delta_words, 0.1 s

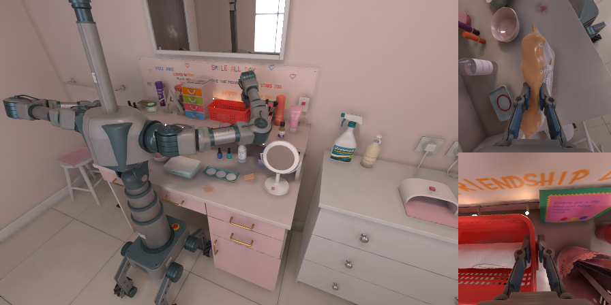R 104 494 1109, 9 93 36, 92 6 -39, 11. L -660 636 1090, 44 89 -9, -75 32 -58, 15. Base. Camera 1507, -2 58 82, 100 3 0

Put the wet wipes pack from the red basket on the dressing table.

R near 1 tipaway 0 close 11 L down 24 near 1 tipaway 1 tipright 1 close 5 B500500500
